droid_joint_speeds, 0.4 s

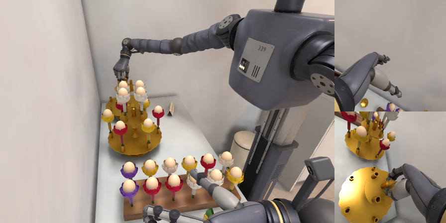R joints 43 58 -21 41 92 -88 -88, 508 -579 230, -1 0 -100, 56 83 -1, 21, tips 15 28 124, 24 64 125, 7 63 125, -9 40 62, -21 39 56. L joints -40 62 24 124 51 -1 90, 479 323 406, 54 -83 -16, -84 -53 -10, 96, tips 15 12 123, 21 -106 124, 4 -106 125, -13 -107 122, -28 -104 102. Torso joints 823. Base. Camera 553 507 691, -24 -81 -53, -96 26 3

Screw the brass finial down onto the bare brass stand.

[-1.17, 0.45, 0.37, 1.20, -0.14, 1.31, 2.16, 0.95, 0.000, 0.009, -0.001, 0.000, -0.006, 0.000, -0.002, -0.003, -0.001, 0.000, 0.001, -0.008, -0.001, 0.001, -0.006, 0.01, 0.01, -0.01, -0.01, 0.00, 0.01, 0.00, 0.00, 0.000, 0.000, 0.000, 0.000, 0.000, 0.000, 0.000, 0.000, 0.000, 0.000, 0.000, 0.000, 0.000, 0.000, 0.000, 0.001, 0.000, 0.000, 0.000]
